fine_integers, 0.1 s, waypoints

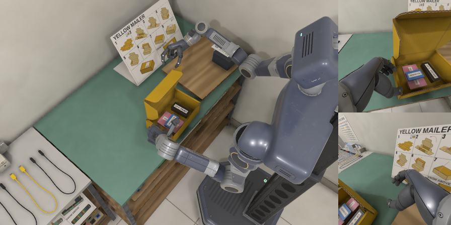R 638 -133 925, -21 68 -71, 96 26 -3, 50, tips 15 15 124, 24 79 125, 7 79 125, -10 41 66, -22 39 60. L 451 175 873, 1 -58 -82, -99 -10 6, 49, tips 15 -15 124, 21 -78 125, 4 -79 125, -12 -80 122, -27 -82 109. Base. Camera 58 666 2039, 31 -43 -85, -81 -59 0
63764,-13325,92510,-14924,-19239,-5825,4950,1532,1465,12418,2400,7929,12508,655,7902,12491,-957,4073,6620,-2155,3882,5968,45103,17532,87340,19677,-17493,5642,4871,1507,-1495,12431,2087,-7824,12537,419,-7909,12512,-1223,-7993,12192,-2736,-8183,10935,0,0,0

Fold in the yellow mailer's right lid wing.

63834,-13322,92458,-15083,-19179,-5828,8693,1525,-775,12444,2183,9943,12577,456,9969,12617,-1354,6041,11368,-2154,4381,9270,44936,17334,86413,19599,-17433,5324,5232,1309,-1401,12348,1995,-8446,12600,421,-7894,12510,-1226,-7975,12190,-2736,-8189,10932,-21,25,3
